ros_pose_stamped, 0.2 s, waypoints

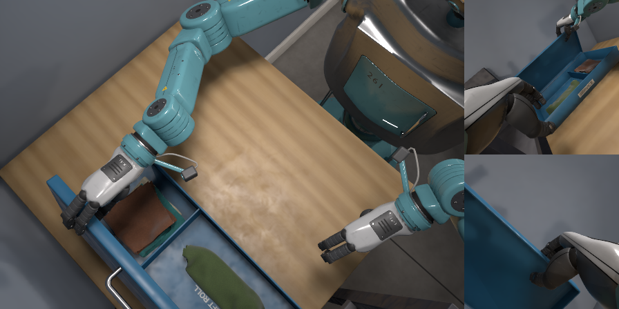R 788 -224 1098, 74 -1 -68, 68 0 74, 24, tips 15 27 124, 21 67 126, 4 67 126. L 503 110 1047, 28 -13 -95, -93 20 -31, 41, tips 15 -19 124, 21 -75 126, 4 -75 125. Base. Camera 682 9 1773, -22 -20 -96, -69 72 1
right_pose: {position: {x: 0.7878, y: -0.2241, z: 1.0985}, orientation: {x: 0.648, y: 0.647, z: 0.282, w: 0.285}}
right_gripper: {position: 0.0244}
right_thumb: {thumb_x: 0.0148, thumb_y: 0.0272, thumb_z: 0.1241}
right_index: {index_x: 0.0211, index_y: 0.0666, index_z: 0.1260}
right_middle: {middle_x: 0.0040, middle_y: 0.0667, middle_z: 0.1258}
left_pose: {position: {x: 0.5033, y: 0.1097, z: 1.0473}, orientation: {x: -0.617, y: 0.771, z: -0.142, w: 0.070}}
left_gripper: {position: 0.0405}
left_thumb: {thumb_x: 0.0146, thumb_y: -0.0192, thumb_z: 0.1242}
left_index: {index_x: 0.0211, index_y: -0.0748, index_z: 0.1255}
left_middle: {middle_x: 0.0039, middle_y: -0.0746, middle_z: 0.1254}
base: {forward: 0.0000, left: 0.0000, turn_left: 0.000}

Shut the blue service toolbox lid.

right_pose: {position: {x: 0.7823, y: -0.2240, z: 1.0976}, orientation: {x: 0.647, y: 0.645, z: 0.286, w: 0.290}}
right_gripper: {position: 0.0239}
right_thumb: {thumb_x: 0.0146, thumb_y: 0.0271, thumb_z: 0.1241}
right_index: {index_x: 0.0211, index_y: 0.0666, index_z: 0.1250}
right_middle: {middle_x: 0.0040, middle_y: 0.0670, middle_z: 0.1260}
left_gripper: {position: 0.0403}
left_thumb: {thumb_x: 0.0149, thumb_y: -0.0195, thumb_z: 0.1243}
left_index: {index_x: 0.0211, index_y: -0.0743, index_z: 0.1255}
left_middle: {middle_x: 0.0039, middle_y: -0.0743, middle_z: 0.1253}
